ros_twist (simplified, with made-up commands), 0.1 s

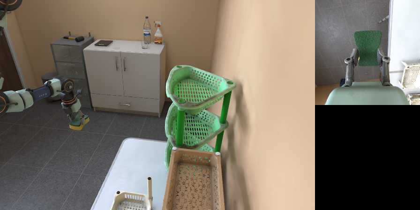R 194 -58 127, 20 -1 -98, -10 -100 0, 47. Base. Camera -689 -621 804, 84 14 -52, 16 -99 0

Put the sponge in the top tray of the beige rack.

twist: {linear: {x: -0.142, y: -0.175, z: 0.076}, angular: {x: -0.02, y: 0.02, z: -0.52}}
gripper: {position: 0.045}
cmd_vel: {linear: {x: 0.000, y: 0.000}, angular: {z: 0.00}}
